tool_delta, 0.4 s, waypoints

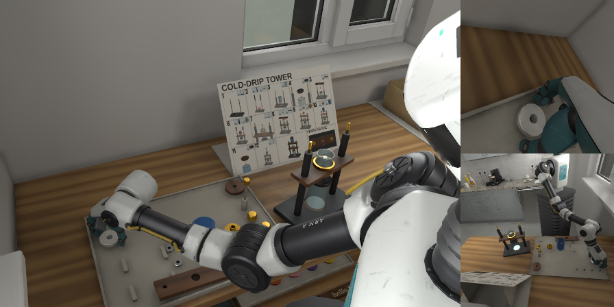R -284 796 702, 0 100 0, -88 0 47, 64, tips 15 7 124, 24 86 126, 7 86 125, -10 40 66, -21 39 60. Base. Camera 825, 2 60 80, 100 -4 0

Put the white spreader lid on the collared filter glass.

R500500502500500500486t500510500i500492500m500491500l500500500 B500500500
